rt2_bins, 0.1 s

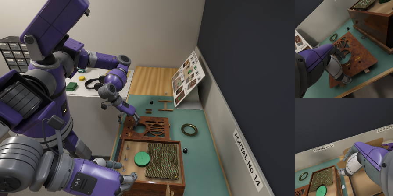R 420 -390 1254, 35 62 -71, 87 -50 -1, 17, tips 15 24 125, 15 69 126, 6 44 74, -10 40 66. L 340 68 966, -3 1 -100, -100 -1 3, 69, tips 15 -5 125, 23 -89 126, 6 -89 125, -10 -40 66. Base. Camera 483 -619 1641, -5 81 -58, 100 7 2

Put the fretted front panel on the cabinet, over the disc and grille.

0 128 128 128 128 128 128 209 128 128 128 128 128 128 128 128 128 128 128 128 128 128 122 128 128 128 71 128 128 128 128 128 128 128 128 128 128 128 128 128 128 128
